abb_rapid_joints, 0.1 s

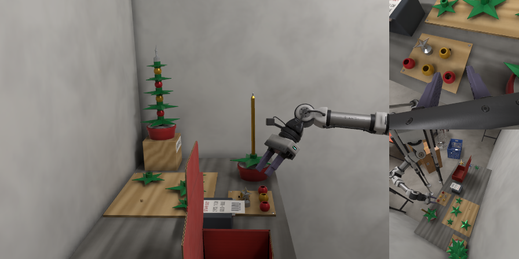R joints 81 70 -93 112 -77 62 -48, 704 -26 73, 22 67 -71, 95 -31 0, 44. Torso joints 663. Base. Camera -64 919 512, 74 -63 -24, -66 -75 -4
MoveAbsJ [80.9,70.3,-92.6,111.6,-77.3,62.5,-48.3], vmax, fine, tool0;
g_MoveTo 43.7;
Set_torso [662.9];
Set_base [0.0,0.0,0.0];

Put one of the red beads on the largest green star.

MoveAbsJ [81.2,68.7,-95.9,113.3,-80.5,60.0,-47.2], vmax, fine, tool0;
Set_base [-0.3,0.0,0.0];
